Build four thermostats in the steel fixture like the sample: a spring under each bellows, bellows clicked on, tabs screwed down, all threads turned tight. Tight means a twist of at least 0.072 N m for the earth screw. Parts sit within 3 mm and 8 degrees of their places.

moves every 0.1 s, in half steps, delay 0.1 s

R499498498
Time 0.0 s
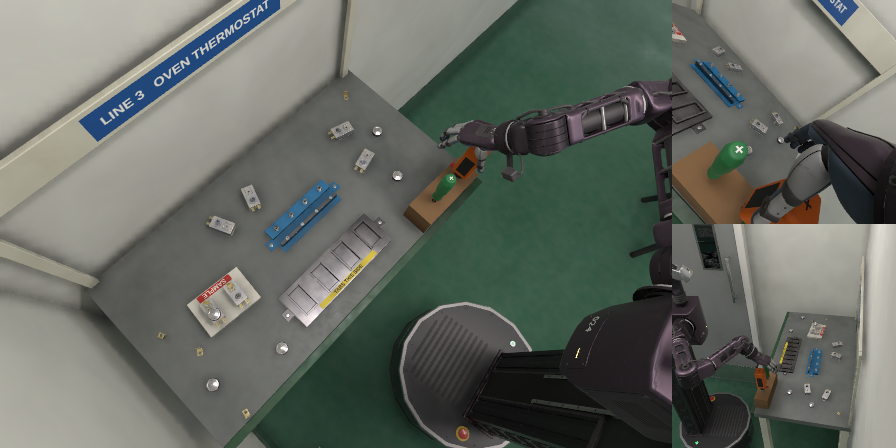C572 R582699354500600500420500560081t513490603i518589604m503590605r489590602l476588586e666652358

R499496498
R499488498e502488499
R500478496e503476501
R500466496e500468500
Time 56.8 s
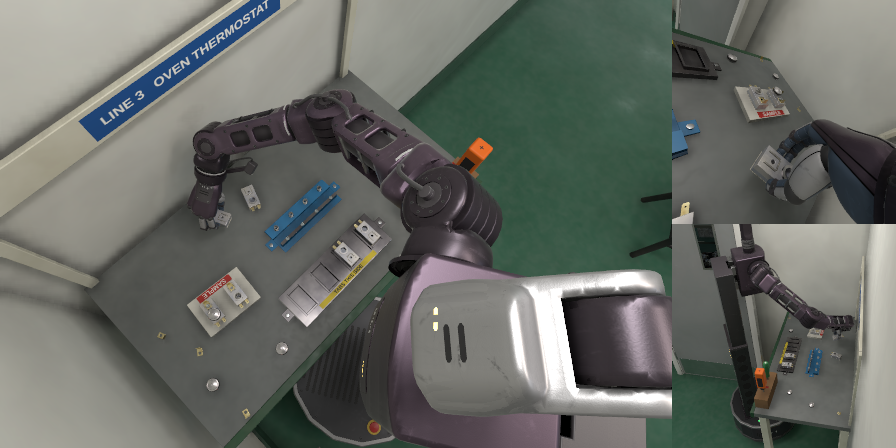C572 R447730328500600500466500406025t513520604i520557605m506557605r492534548l482534544e511657346

Rr499501499l500501499 B508491497
hold
hold
hold
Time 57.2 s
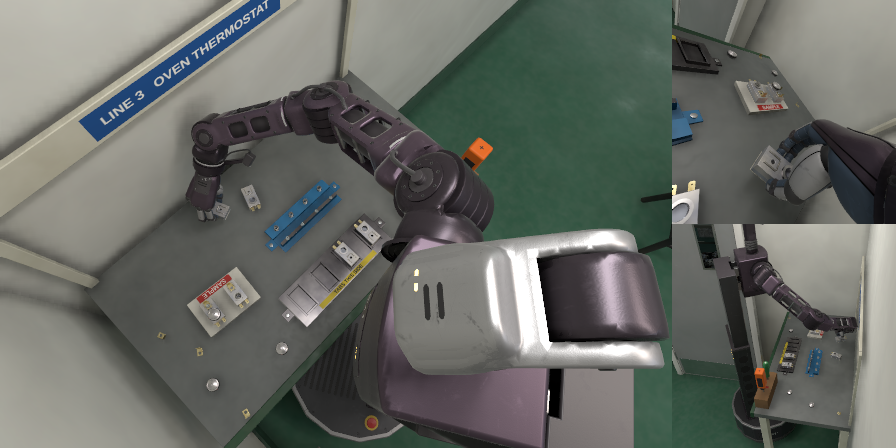C572 R446730333500600500465500406025t513520604i520557605m506557605r491535547l482534543e510657350

hold
hold
hold
hold
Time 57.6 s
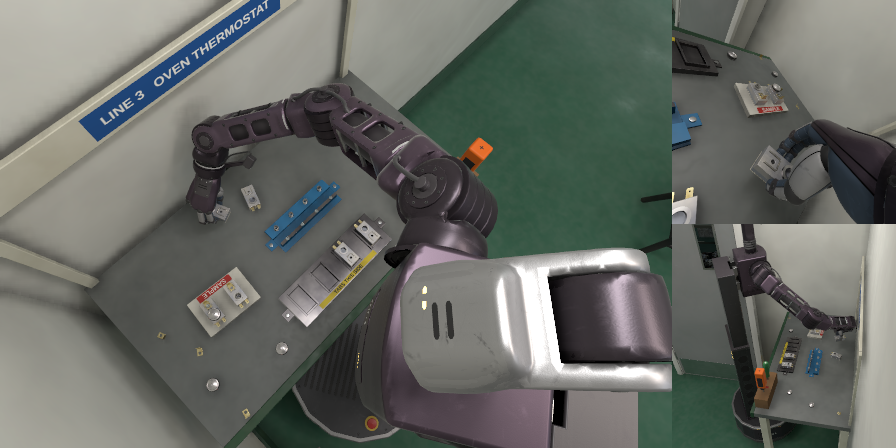C572 R446730332500600500465500406025t513520604i520557605m506557605r491535547l482535543e510657350

hold
hold
R523498478500504500500
R545498459500510500500
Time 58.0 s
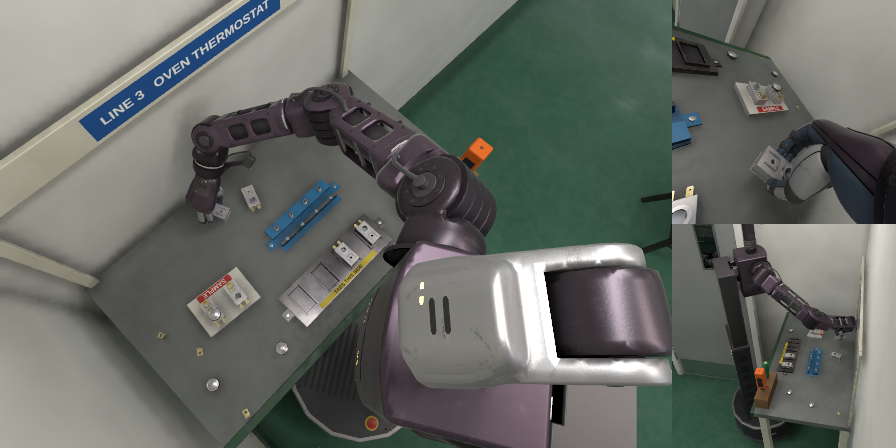C572 R446730332500600500465500406025t513520604i520557605m506557605r491535547l482535543e510657350

R570498438500516500500
R583496423500520500500
R593496412500522500500
R592496410500520500500
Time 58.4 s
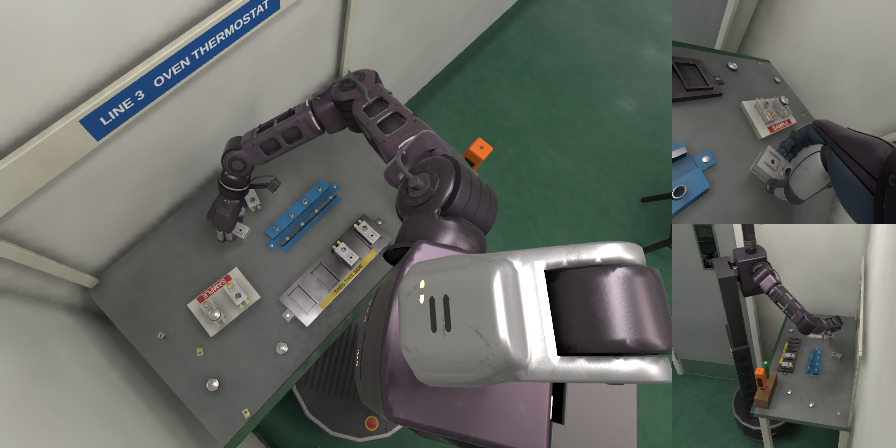C572 R458730321500600501456501410025t513520604i520557605m506557605r491535547l482535543e522655356

R591496408498520501500
R593498407497522499500
R594502409497522499500
R591506413500522500500
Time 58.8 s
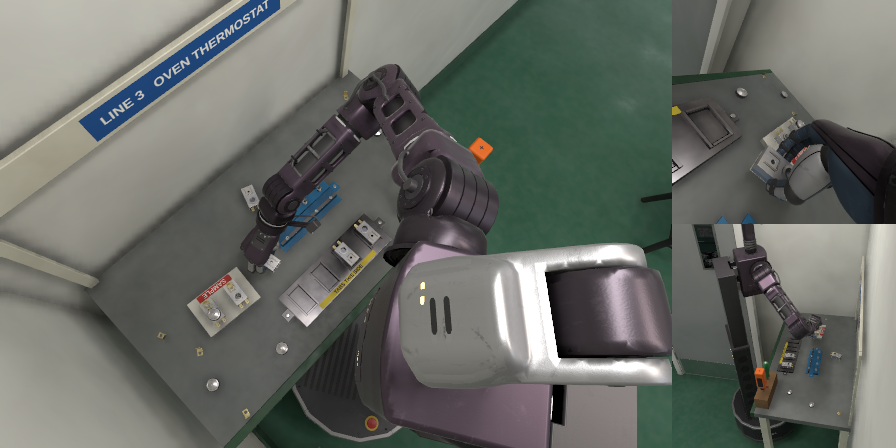C572 R476729303500600501444500417025t513520604i520557605m506557605r491535547l482535543e534655358

R580512422500520500500
R568520433500518500500
R547528454500512500500
R528530471500506500500
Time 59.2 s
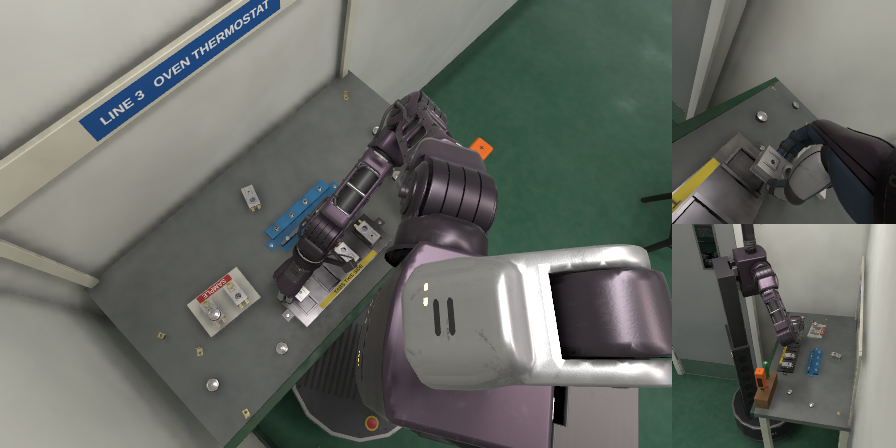C572 R493732287500600500433500426025t513520604i520557605m506557605r491535547l482535543e548664352

R511524486
R504518494
R501512497
R499508498
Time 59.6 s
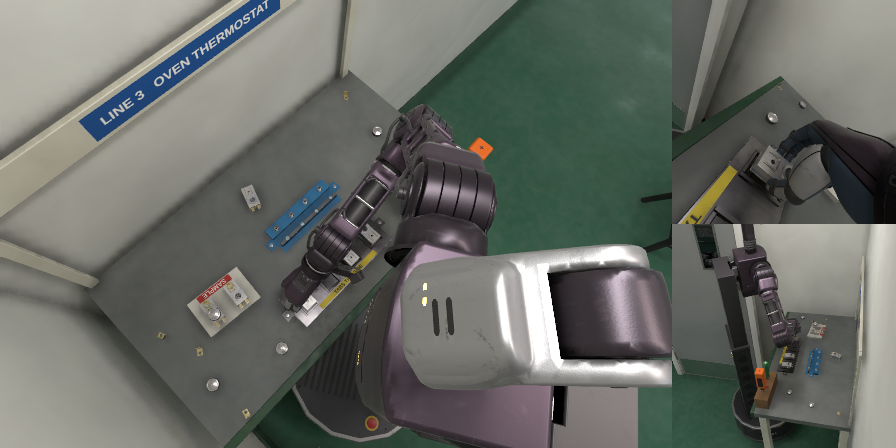C572 R497737283500600500431500428025t513520604i520557605m506557605r491535547l482535543e552668348

hold
hold
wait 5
R497502499
hold
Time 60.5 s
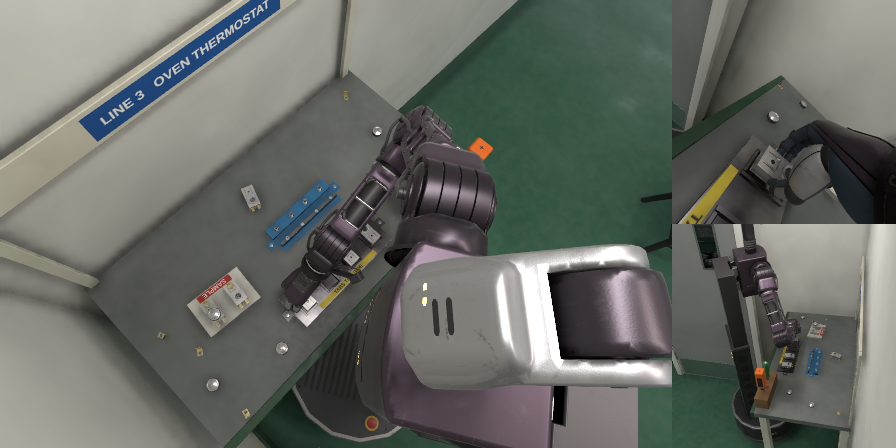C572 R497738283500600500431500428025t513520604i520557605m506557605r491535547l482535543e552668347

hold
hold
R497506499501500497500
R497512499
R496516497
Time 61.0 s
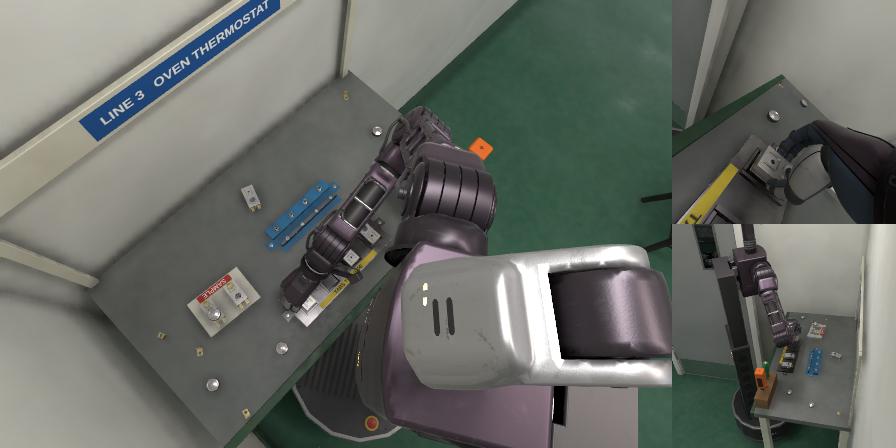C572 R497739283501600500431500428025t513520604i520557605m506557605r491535547l482535543e551668347

R498516496499500498500
R499512498
R500508500
R499504498
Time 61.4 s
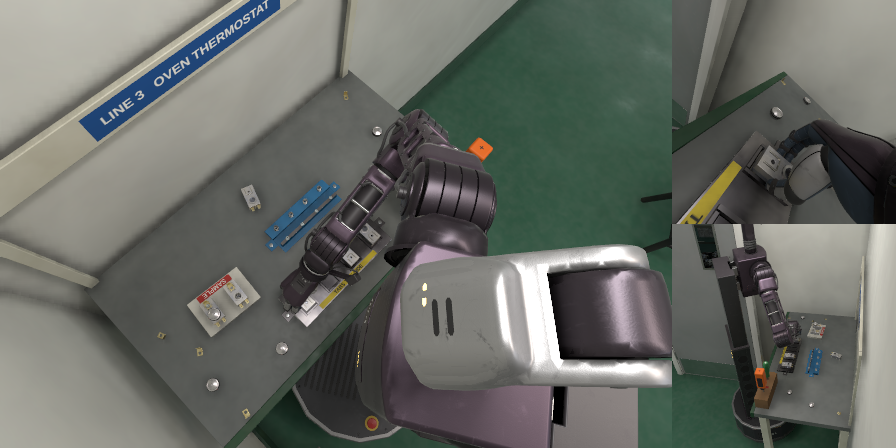C572 R496742283502600500431501428025t513520604i520557605m506557605r491535547l482535543e550670346

Rt503522493i498489497m499490497r500501500
hold
hold
Rt501511498i499494499m500495499
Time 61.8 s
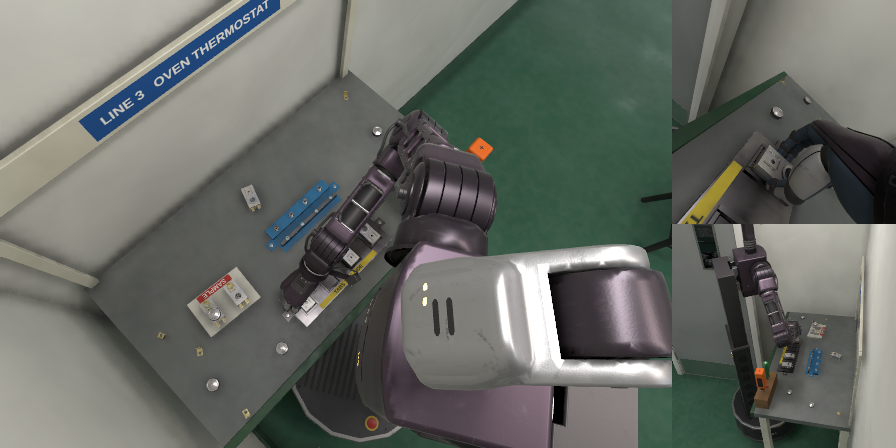C572 R496742283502600500431501428025t513520604i520557605m505557605r491536547l482535543e550670346

Rt499500500i501500500m501500500r500499500
Rt500498500i501502500m500502500
Rt500496500i500504500m500505500
Rt500491500i500511500m500512500r500500501l500500501
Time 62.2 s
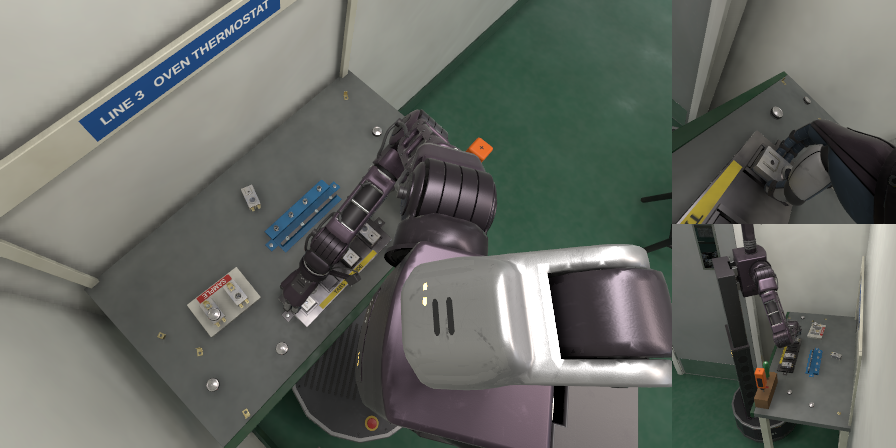C572 R496742283502600500431501428029t513517604i520559605m506558605r491535547l482535543e550670346

Rt500490500i500511500m500514500r500499505l500499504
Rt500494500i500507500m500513500r500499504
Ri500503500m500504500
Rm500499500r500500502l501498503
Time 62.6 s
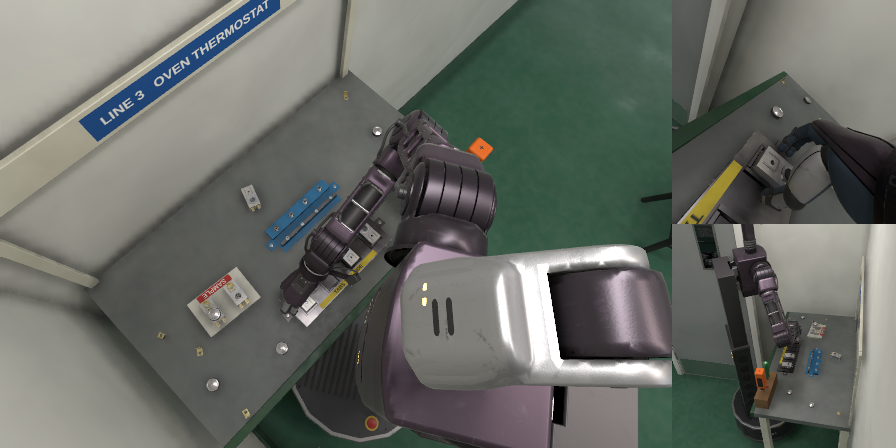C572 R496742283502600500431501428050t513508604i520569605m506572605r492534551l481534546e550670346

Rl501499503
Rr500500502l501500503
Rm500499500r500500502l500500501
R499492498l500500501
R500476500r500500502
